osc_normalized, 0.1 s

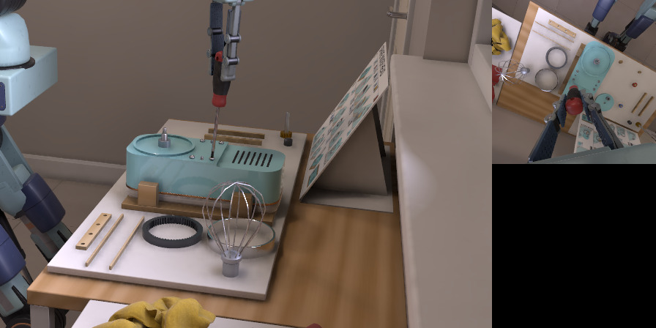R 507 -131 1023, -1 1 -100, -63 78 1, 31. Base. Camera 685 -1514 1366, -8 93 -35, 99 11 6

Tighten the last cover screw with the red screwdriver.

[0.003, -0.004, 0.000, -0.001, 0.003, -0.124, 0.69, 0.000, 0.000, 0.000]
